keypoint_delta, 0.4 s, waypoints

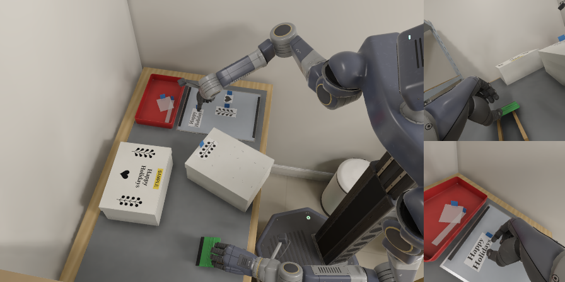R -44 1129 910, -21 97 -14, 11 17 98, 8, tips 15 30 125, 15 63 126, 6 44 74, -10 40 66, -22 39 59. L 38 1127 319, -48 80 36, 81 56 -15, 20, tips 15 -29 125, 21 -64 125, 4 -64 125, -12 -65 122, -27 -67 110. Base. Camera 1209, 1 84 55, 100 -1 0

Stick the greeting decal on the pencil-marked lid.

R501524541486501515494499505t500500500i500500500m500500500r500500499l500500500 L500500500496498500503503498t500500499i500500500m500500500r500500500l500500500 B500500500
